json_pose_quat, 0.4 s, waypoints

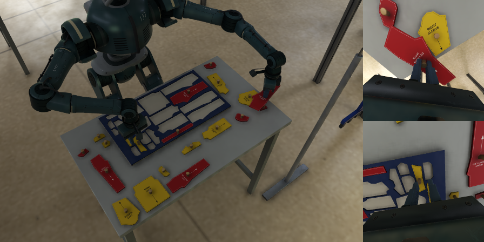R 439 -209 863, 1 0 -100, 5 -100 0, 24. L 581 416 875, 0 0 -100, -65 76 0, 13. Base. Camera 1160 -501 1998, -48 36 -80, 59 81 0
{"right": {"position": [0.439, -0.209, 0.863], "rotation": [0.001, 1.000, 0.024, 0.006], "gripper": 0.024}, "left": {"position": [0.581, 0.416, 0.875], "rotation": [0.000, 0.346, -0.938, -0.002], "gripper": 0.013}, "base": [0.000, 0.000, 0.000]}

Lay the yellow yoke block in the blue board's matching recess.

{"right": {"rotation": [0.001, 1.000, 0.024, 0.007]}, "left": {"gripper": 0.000}, "base": [0.005, -0.058, 0.162]}
